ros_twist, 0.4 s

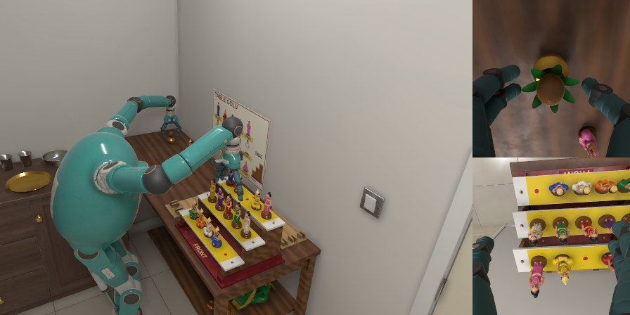R 441 -442 1205, 1 1 -100, -24 97 0, 126, tips 0 -75 145, 12 75 146, -12 74 146. L 402 724 912, 0 0 -100, 100 8 0, 69, tips 0 44 146, 12 -42 147, -12 -43 147. Base. Camera 77 -1531 1907, 30 84 -45, 95 -30 5

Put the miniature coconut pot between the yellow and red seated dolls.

right_twist: {linear: {x: 0.000, y: 0.000, z: 0.000}, angular: {x: 0.00, y: 0.00, z: 0.00}}
right_gripper: {position: 0.126}
right_thumb: {thumb_x: 0.000, thumb_y: 0.000, thumb_z: 0.000}
right_index: {index_x: 0.000, index_y: 0.000, index_z: 0.000}
right_middle: {middle_x: 0.000, middle_y: 0.000, middle_z: 0.000}
left_twist: {linear: {x: 0.001, y: -0.001, z: -0.079}, angular: {x: 0.00, y: 0.00, z: 0.00}}
left_gripper: {position: 0.070}
left_thumb: {thumb_x: 0.000, thumb_y: 0.000, thumb_z: 0.000}
left_index: {index_x: 0.000, index_y: 0.000, index_z: 0.000}
left_middle: {middle_x: 0.000, middle_y: 0.000, middle_z: 0.000}
cmd_vel: {linear: {x: 0.000, y: 0.000}, angular: {z: 0.000}}
